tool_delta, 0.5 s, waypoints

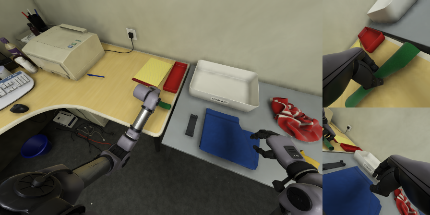R 383 489 133, -1 91 40, -1 -40 91, 22, tips 15 28 124, 22 66 126, 5 65 125, -12 66 121, -32 66 110. L -41 660 465, -7 100 6, -51 2 -86, 12, tips 15 -23 125, 21 -51 126, 5 -50 125, -11 -50 123, -28 -48 109. Base. Camera 676, 0 85 52, 100 0 0

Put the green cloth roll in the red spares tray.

R500500500500500500501t500500500i500500500m500500500r500500500l500499500 L497500474500500500488t502476494i499511496m500504498r500504498l500500500 B500500500
